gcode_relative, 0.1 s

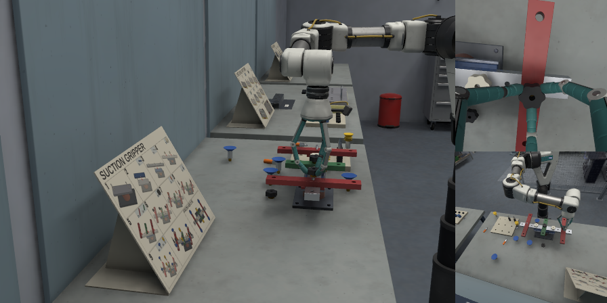R 538 23 144, 2 3 -100, 77 64 3, 26, tips 0 -18 197, 17 11 198, -17 11 198. Base. Camera 1136 1337 603, -25 -93 -27, -97 26 0

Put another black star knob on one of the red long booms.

G91 G1 X0.7 Y0.9 Z-3.1 A-0.5 B0.4 C0.5 S60.0
